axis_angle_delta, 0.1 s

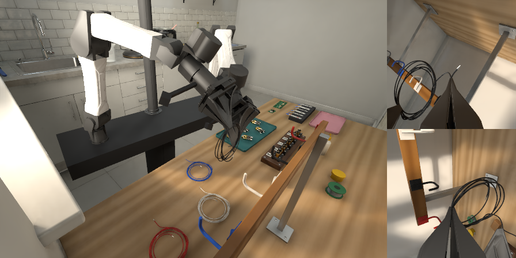R 538 -108 1091, 84 19 -50, -52 5 -85, 1. L 511 -33 991, 80 -51 -33, 26 78 -57, 0. Camera 779 -412 1308, -65 55 -52, 63 78 4

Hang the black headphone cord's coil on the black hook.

right position: 1.7 2.3 2.0; rotation: -0.13 -0.89 0.44 6.6; gripper: 0.0
left position: 2.2 0.6 0.8; rotation: -0.90 0.23 0.36 4.3
